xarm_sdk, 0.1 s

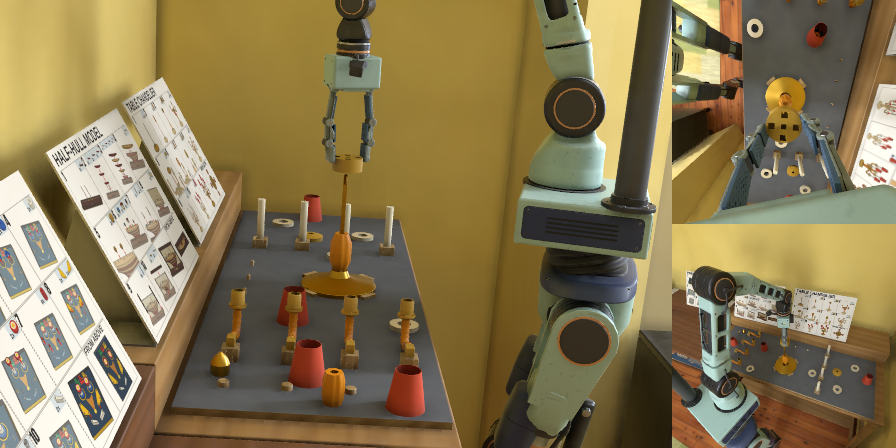R 440 4 1087, -1 -1 -100, 82 58 -1, 57. Base. Camera 8 1759 1418, 24 -94 -26, -96 -26 6
arm.set_servo_cartesian([440.5, 3.9, 1086.5, -179.2, -0.1, 125.1])
arm.set_gripper_position(353)
base.move(0.0, 0.0, 0.0)

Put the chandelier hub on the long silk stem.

arm.set_servo_cartesian([441.1, 11.3, 1085.5, -179.3, -0.2, 125.0])
arm.set_gripper_position(293)
base.move(-0.2, -0.1, 0.0)
